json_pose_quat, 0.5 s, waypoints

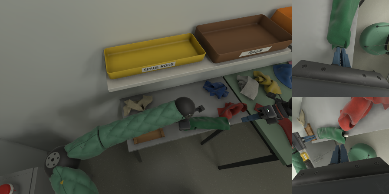R 571 -308 99, 15 62 -77, -6 -77 -64, 4. L 632 -14 51, 0 -17 -98, -99 17 -3, 4. Base. Camera 417 211 748, 52 -9 -85, -21 -98 -3
{"right": {"position": [0.571, -0.308, 0.099], "rotation": [0.336, -0.938, 0.054, -0.063], "gripper": 0.004}, "left": {"position": [0.632, -0.014, 0.051], "rotation": [0.055, 0.641, -0.762, 0.067], "gripper": 0.004}, "base": [0.000, 0.000, 0.000]}

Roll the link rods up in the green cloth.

{"right": {"position": [0.571, -0.310, 0.099], "rotation": [0.342, -0.918, 0.201, -0.018], "gripper": 0.007}, "left": {"position": [0.633, -0.014, 0.038], "rotation": [0.047, 0.642, -0.763, 0.061], "gripper": 0.007}}
